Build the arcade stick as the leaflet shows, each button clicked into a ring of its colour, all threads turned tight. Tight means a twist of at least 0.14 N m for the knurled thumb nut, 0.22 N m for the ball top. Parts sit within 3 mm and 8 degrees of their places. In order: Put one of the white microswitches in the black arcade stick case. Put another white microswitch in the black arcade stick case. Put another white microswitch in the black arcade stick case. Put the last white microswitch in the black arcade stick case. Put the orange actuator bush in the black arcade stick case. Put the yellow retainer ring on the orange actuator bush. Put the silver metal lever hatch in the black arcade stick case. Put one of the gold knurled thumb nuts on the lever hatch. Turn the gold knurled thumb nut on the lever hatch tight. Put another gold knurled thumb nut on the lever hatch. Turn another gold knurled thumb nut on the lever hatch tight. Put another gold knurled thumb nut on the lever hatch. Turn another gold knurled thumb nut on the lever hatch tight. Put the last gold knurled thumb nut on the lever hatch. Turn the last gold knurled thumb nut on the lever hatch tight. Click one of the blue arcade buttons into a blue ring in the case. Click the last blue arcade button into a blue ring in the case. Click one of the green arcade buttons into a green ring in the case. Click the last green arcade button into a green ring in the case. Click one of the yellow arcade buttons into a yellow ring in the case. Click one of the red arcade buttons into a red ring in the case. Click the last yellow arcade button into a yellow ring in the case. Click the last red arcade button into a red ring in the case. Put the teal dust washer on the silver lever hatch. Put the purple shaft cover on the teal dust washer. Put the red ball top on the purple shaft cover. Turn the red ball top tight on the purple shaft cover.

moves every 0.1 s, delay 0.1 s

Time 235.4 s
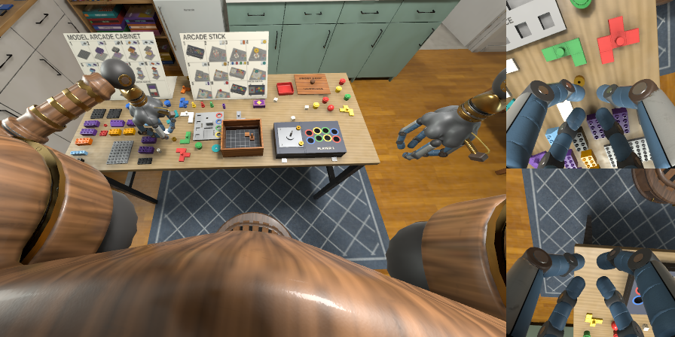C566 R644630328500600500423500563030t500475678i525500679m500525679r476500678e675564232 L402656366500600500550500413030t500525679i524500679m500476679r476500679e339589286

L499507506500501499500
L500507505500502499500
L500506505500502500500e498496497
L500506505
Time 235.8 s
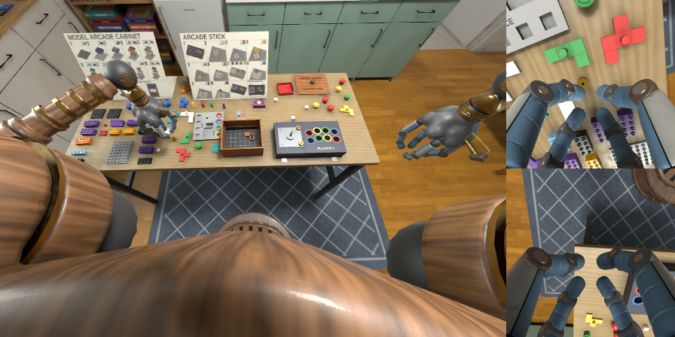C566 R644630328500600500423500563030t500475678i525500679m500525679r476500678e675564232 L402658368500600500548500412030t500525679i524500679m500476679r476500679e340590287

L500506505500501500500
L500507505500502500500
L499506505
L499505504500501500500
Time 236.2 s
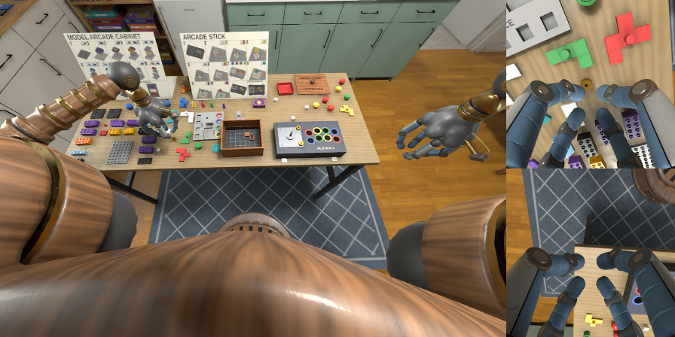C566 R644630328500600500423500563030t500475678i525500679m500525679r476500678e675564232 L402660370500600500546500411030t500525679i524500679m500476679r476500679e340590289

L499505504
L499505504500501500500
L500505503
L500505503500501500500
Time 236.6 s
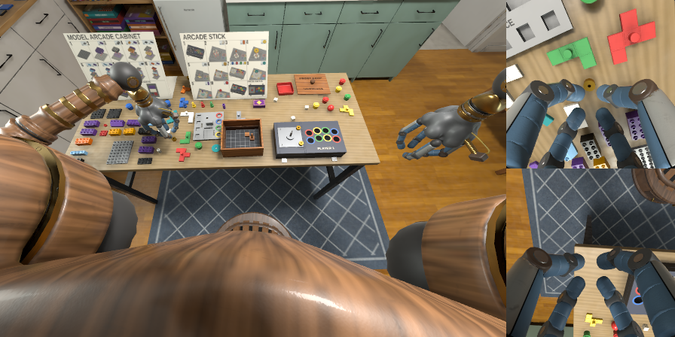C566 R644630328500600500423500563030t500475678i525500679m500525679r476500678e675564232 L402661371500600500545500410030t500525679i524500679m500476679r476500679e341591290

L499504503
L499504503
L499504503
L499503503500501500500
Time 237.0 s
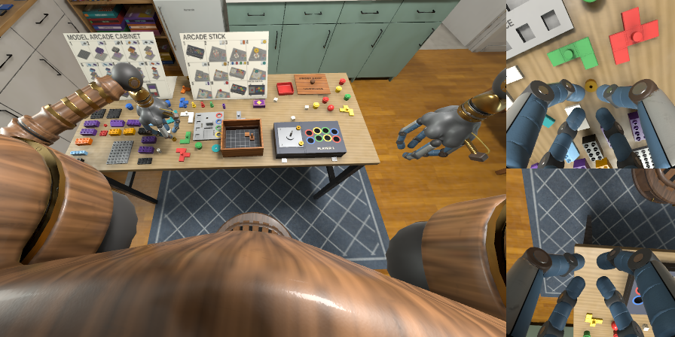C566 R644630328500600500423500563030t500475678i525500679m500525679r476500678e675564232 L402663372500600500544500410030t500525679i524500679m500476679r476500679e341591291

hold
L500502502
hold
hold
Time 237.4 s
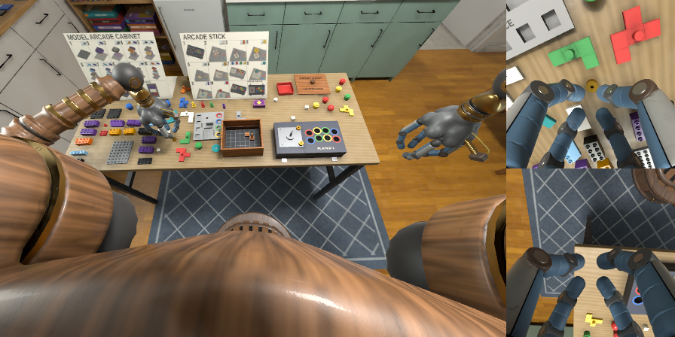C566 R644630328500600500423500563030t500475678i525500679m500525679r476500678e675564232 L402663372500600500543500410030t500525679i524500679m500476679r476500679e341591291

L500511500500498499500
L501520499500496499500
L501523499500496500500
L500521500e500506492
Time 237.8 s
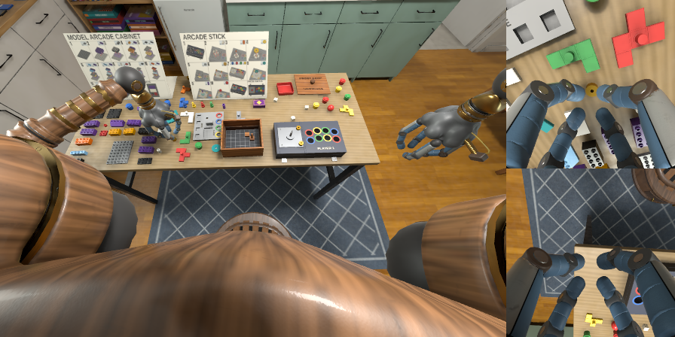C566 R644630328500600500423500563030t500475678i525500679m500525679r476500678e675564232 L403667372500600500546500411030t500525679i524500679m500476679r476500679e342594290

L499519501500499500500e499504492
L499517501e499504492
L500512501
hold
